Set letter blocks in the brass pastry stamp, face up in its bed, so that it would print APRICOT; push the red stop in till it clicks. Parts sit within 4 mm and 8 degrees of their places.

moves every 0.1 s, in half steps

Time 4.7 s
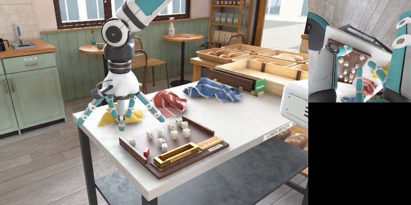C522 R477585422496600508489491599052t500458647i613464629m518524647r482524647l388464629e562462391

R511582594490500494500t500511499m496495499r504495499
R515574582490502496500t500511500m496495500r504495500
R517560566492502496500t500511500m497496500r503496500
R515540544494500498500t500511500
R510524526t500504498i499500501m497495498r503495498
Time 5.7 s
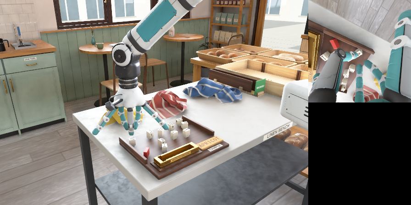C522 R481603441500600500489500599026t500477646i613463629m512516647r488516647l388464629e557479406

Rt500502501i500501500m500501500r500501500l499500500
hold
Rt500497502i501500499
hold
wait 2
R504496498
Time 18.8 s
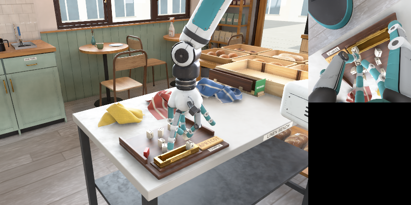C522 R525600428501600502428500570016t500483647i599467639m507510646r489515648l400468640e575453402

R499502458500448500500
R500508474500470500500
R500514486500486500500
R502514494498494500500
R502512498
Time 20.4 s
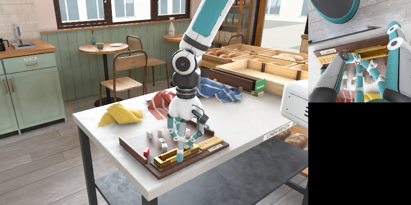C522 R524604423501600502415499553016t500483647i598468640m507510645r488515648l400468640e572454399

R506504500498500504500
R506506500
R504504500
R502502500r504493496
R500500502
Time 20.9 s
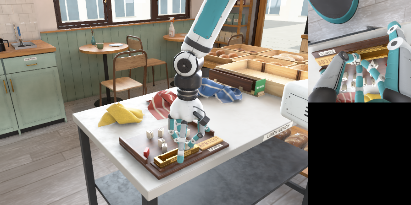C522 R525606424499600501415499553016t500483647i598468640m507510645r489515648l400468640e572455400

R500500502
R500502502
R502504500
R502506498
R504506498
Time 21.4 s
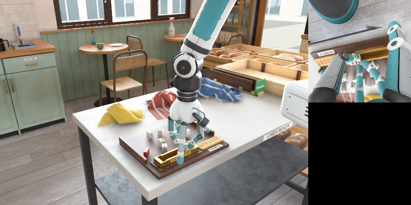C522 R525607424499600501415499553016t500483647i598468640m507510645r489515648l400468640e571456401

R504506500
R506504500
hold
R504498500
hold
hold
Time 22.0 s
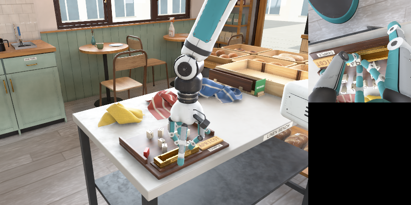C522 R525608424499600501415499553016t500483647i598468640m507510645r489515648l400468640e571457401

hold
Rt500503499r502497499l498499498
R502496498t500501500r500499500l499500500
Rt500499500m500501500r499500500
Rm501501500r499500499
Rt500499499m501502500r499501499
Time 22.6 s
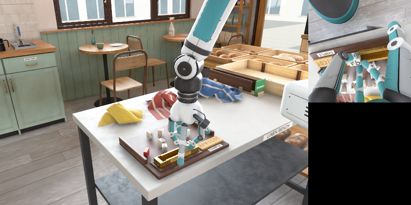C522 R525608424499600501415499553018t500481648i598468640m507511645r488516648l399468640e571456401

Rt500499499m502502500l501500501
Rt500495499i501500499m503505500r497504499l501500500
Rt500496500i507497495m504505501r499502500l494498495
R504490500t500498500i511496492m504505501r500501500l491497493
R504480500i510496492r501499500l489496491
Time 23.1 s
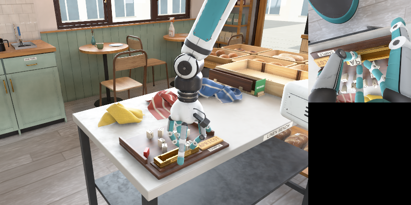C522 R525607424499600501415499553027t500478647i606465635m512516646r487519647l393466635e572456401

R502474504i508498494l493497494
R502474510500496500500i505499496l496499496
R500482528500490500500t500499500i503499497m501502501r499501500l497499497
R501492548498484500500l497499497
R501496572498476500500i501499499l496499496
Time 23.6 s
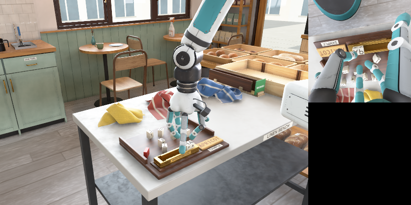C522 R525603432499600500411499545030t500477647i610464632m513518647r486519647l390464632e574454403

R501498590500470500500i502499498m501501500
R500498600500468500500
R500498600500466500500i502500498
R500498602502466500500
R500498600502466500500i501500499
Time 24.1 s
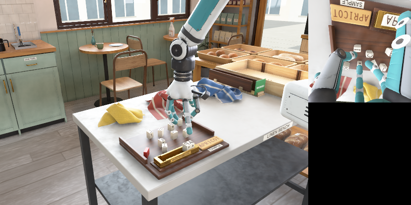C522 R525603456499600500402499519031t500477647i612464630m514519647r486519647l389464631e576461416

R499498592500468500500
R499498582500472500500
R501498562502480500500
R503496540502488500500
R502496518502494500500
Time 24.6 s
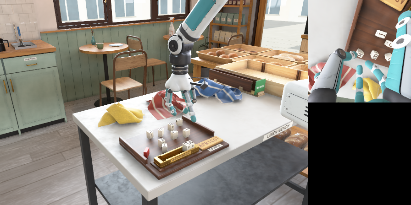C522 R525603475500600499400500497031t500477647i613464629m514519647r486519647l389464631e577468425

hold
hold
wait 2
R502504500500498500500
R500512498
R502522498
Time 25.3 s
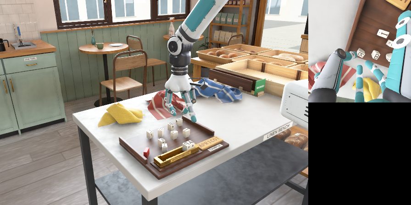C522 R524604476500600500400500495031t500477647i613464629m514519647r486519647l389464631e576469425

R502530498
R502530498
R502524498t500502500m499498500r502498500l498499498
R502514498t500506500m497495500r504495500
R502506498t500509500m495493500r506492500
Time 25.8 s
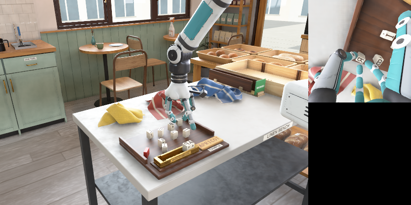C522 R524611476500600500400500495027t500479647i613464629m513518647r487517647l389464631e574474427

R502502498t500506499m496495499r504494499
Rt500501499m499499499r504494499
Rt500504498i499500501m498496498r502498498
Rt500506497i494502505m497495497r502498498l502500501
Rl504501503
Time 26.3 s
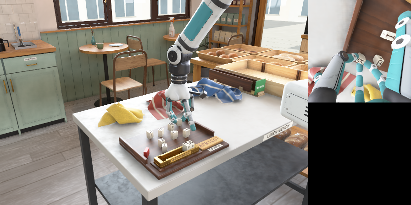C522 R524612476500600500400500495017t500483647i611464630m511516647r492511646l390464631e574474427

Rt500504498i494502505m498496498r500499499
Ri495502504m498495498l501500500
Ri495501504
R502494500i496501503r501500500
R504480500
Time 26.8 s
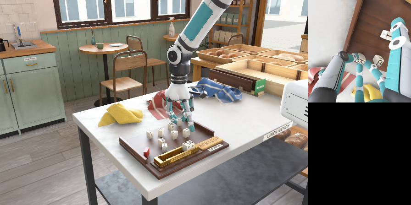C522 R524611476500600500400500495017t500483647i603466637m511516647r492511646l398466638e574474427

R504464498
R502454496500498500500
R500452492500492500500
R502464476500478500500
R501478456500460500500
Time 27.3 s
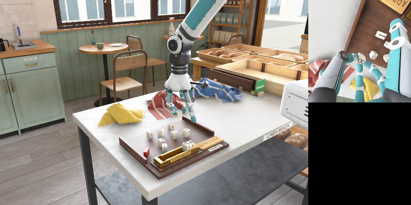C522 R524602475500600500400500491017t500483647i602467638m511516647r492511646l398466638e577467424

R499488430498440500500
R497494414498424500500
R496498404498414500500t500505498i498501501m497494497l496499497
R496498400498410500500i497501502l497499498
R496498398500410500500
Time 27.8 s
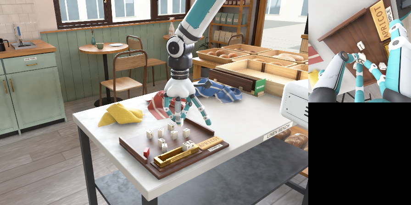C522 R522600452501600499432500427017t500484647i601467639m511516647r492511646l397466638e575459413

R498498398500410498500t500504498i498501501r501500499l498500499
R498496400498410498500
R497498406498414500500
R499500420498428500500
R499502438500446500500
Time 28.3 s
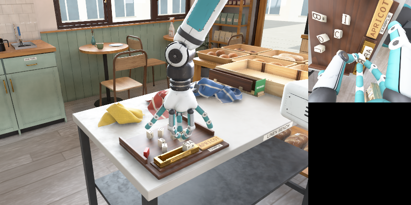C522 R521600428502600500498500400017t500484647i598468640m511516647r492511645l396467637e573454401

R499508462500466500500
R502514482498484500500
R502514494498494500500
R502510498
R504506498
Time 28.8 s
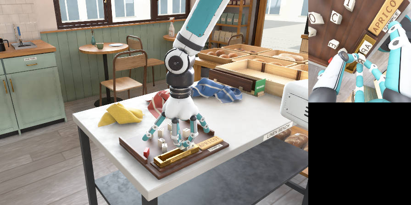C522 R521604421502600500521500402017t500484647i598468640m511516647r492511645l397467637e571456399

hold
hold
R502498500
Rm496493496r501500500
hold
hold
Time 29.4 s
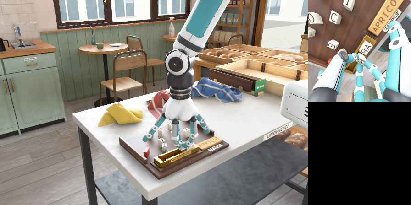C522 R521604421502600500521499402017t500483647i598468640m511516647r492511646l397467637e571456399

R504500500
R506502502502498500500
R506504504
R504506502
R502504502
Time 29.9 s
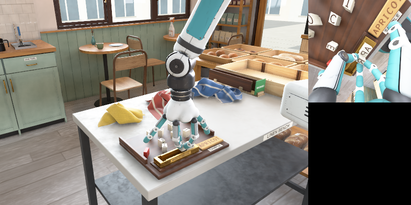C522 R521606422503600501521500402017t500483647i598468640m511516647r492511646l397467638e570457399

R500502502
R500500502
R500500502
R500502502
R502504500
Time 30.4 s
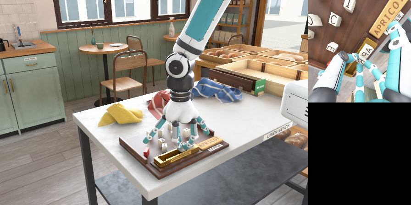C522 R521607423503600501521500402017t500483647i598468640m511516647r492511646l397467638e569457400

R502506500
R502506500
R504508500
hold
R504500500
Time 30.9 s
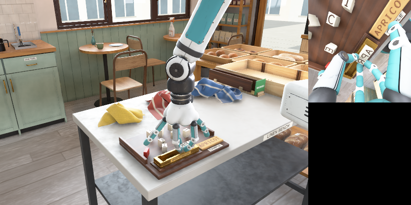C522 R521608423502600501521500402017t500484647i598468640m511516647r492512646l397467638e569459400

R504498500
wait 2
Rr500499500
Rt500502499m498497499l499500499
R502496500t500499500m500500501r501500500l499500500
Rm501500500r500501500
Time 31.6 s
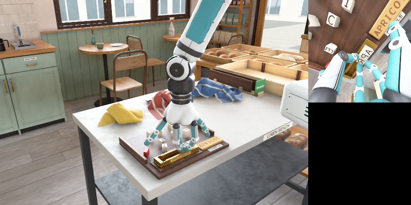C522 R522608423502600501521500402018t500483647i598468640m511517648r492511646l398467638e569458400

Rt500499500m500500499
Rt500499500m500500499r499502500l499500500
Rt500498500m501501499r498502500
Rt500497500m502503500r498503500
Rm502503500
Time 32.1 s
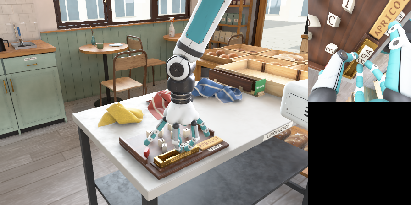C522 R521608423502600501521500402024t500480647i598468640m513519647r490514646l398467638e569458400

R504490498t500498500i505498497m501501500r498503500l496498497
R504480498i508497495m500499500r498503501l495498496
R504472502500504500500i509497494m499498500r498502501
R506474510500508500500i509497493l495498495
R510480530500518500500t500498500m500500499r498502500l495498496
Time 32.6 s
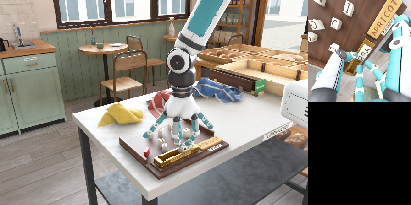C522 R522603425502600501517500401027t500479647i609465633m513518647r488517647l393465634e571455400

R517490550500532500500i504499496m501501500r498502500
R521496572500548502500i502499498m501501500
R525498590500560502500i502499498l497499497
R527498592500560502500
R527500582500554502500l498499498
